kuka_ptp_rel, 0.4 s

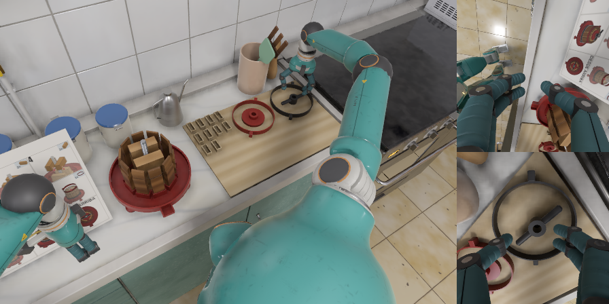R joints 65 96 -82 56 -63 71 -59, 374 -702 78, 2 1 -100, -86 -51 -2, 60, tips 0 -39 146, 12 38 147, -12 38 147. L joints 106 72 -78 118 -72 82 57, 400 166 222, 2 -9 -100, 98 -19 4, 22, tips 0 20 145, 12 -19 147, -12 -19 146. Torso joints 475. Base. Camera 27 196 924, 33 -48 -81, -77 -63 6

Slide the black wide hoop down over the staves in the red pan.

R: PTP_REL {A1 -0.14, A2 -0.15, A3 -0.02, A4 -0.09, A5 0.06, A6 -0.16, A7 -0.02}
R: GRIP(74.5)
R: SET_thumb({thumb_x 0.0, thumb_y -11.8, thumb_z 0.5})
R: SET_index({index_x 0.0, index_y 11.7, index_z 0.5})
R: SET_middle({middle_x 0.0, middle_y 11.5, middle_z 0.5})
L: PTP_REL {A1 0.00, A2 -0.04, A3 0.00, A4 -0.05, A5 0.00, A6 0.01, A7 -0.01}
L: GRIP(22.4)
